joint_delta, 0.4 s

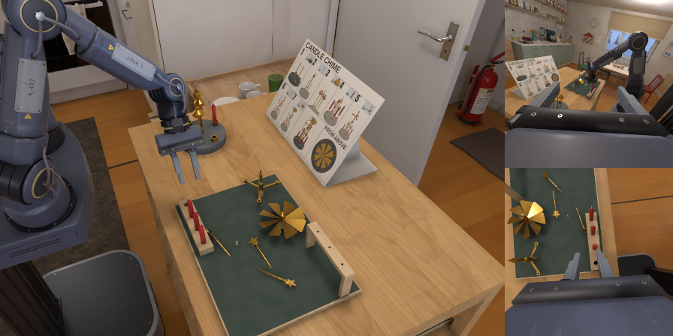R joints -49 39 -45 111 -28 52 -59, 414 -269 145, -1 -47 -88, -100 3 -1, 30. L joints -41 -33 -68 101 37 93 92, 285 293 460, 35 -93 -9, -92 -36 12, 110. Torso joints 577. Base. Camera 260 -1010 827, 30 68 -66, 91 -42 -1

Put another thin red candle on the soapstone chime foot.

R497473480598394375459500 L499501501499500500500500 B500500500
